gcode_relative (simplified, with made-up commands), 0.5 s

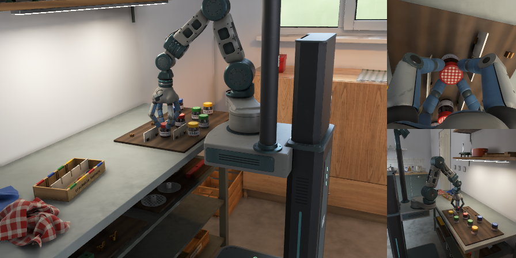R 451 -74 75, 7 1 -100, 81 -58 5, 38, tips 0 -30 156, 29 0 156, 0 28 156, -29 0 156. Base. Camera -393 1319 592, 43 -84 -32, -90 -44 -3

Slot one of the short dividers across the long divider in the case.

G91 G1 X-2.3 Y0.2 Z-2.9 A0.0 B0.0 C0.0 S45.6
M100 (thumb) 0.0 -12.8 3.7
M100 (index) 19.8 0.0 7.6
M100 (middle) 0.0 19.8 7.6
M100 (ring) -19.8 0.0 7.6
